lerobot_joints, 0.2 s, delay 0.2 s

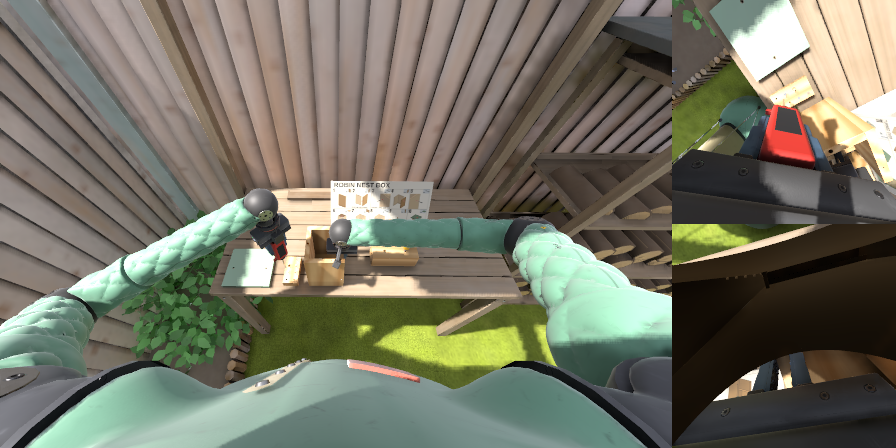R joints 54 32 -93 111 44 -80 -96, 592 -22 847, 15 -1 -99, 1 100 -1, 15. L joints 29 47 -50 129 53 -103 -72, 540 199 995, 0 0 -100, 71 -71 0, 42. Torso joints 891. Base. Head 0 52. Camera 139 1 1643, 61 0 -79, 0 -100 0
{"right_j1.pos": 54.3, "right_j2.pos": 32.4, "right_j3.pos": -93.4, "right_j4.pos": 110.5, "right_j5.pos": 44.2, "right_j6.pos": -79.8, "right_j7.pos": -96.0, "right_grip.pos": 14, "left_j1.pos": 29.1, "left_j2.pos": 47.3, "left_j3.pos": -50.0, "left_j4.pos": 128.8, "left_j5.pos": 53.5, "left_j6.pos": -103.2, "left_j7.pos": -72.3, "left_grip.pos": 38, "t1.pos": 891.3, "forward.pos": 0.0, "left.pos": 0.0, "turn_left.pos": 0.0, "pan.pos": 0.0, "tilt.pos": 51.9}

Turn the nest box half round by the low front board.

{"right_j1.pos": 54.2, "right_j2.pos": 32.4, "right_j3.pos": -93.4, "right_j4.pos": 110.5, "right_j5.pos": 43.8, "right_j6.pos": -79.8, "right_j7.pos": -95.8, "right_grip.pos": 0, "left_j1.pos": 28.5, "left_j2.pos": 47.3, "left_j3.pos": -50.6, "left_j4.pos": 127.9, "left_j5.pos": 52.3, "left_j6.pos": -101.8, "left_j7.pos": -72.8, "left_grip.pos": 29, "t1.pos": 891.4, "forward.pos": 0.1, "left.pos": 0.0, "turn_left.pos": 0.0, "pan.pos": 0.0, "tilt.pos": 51.8}
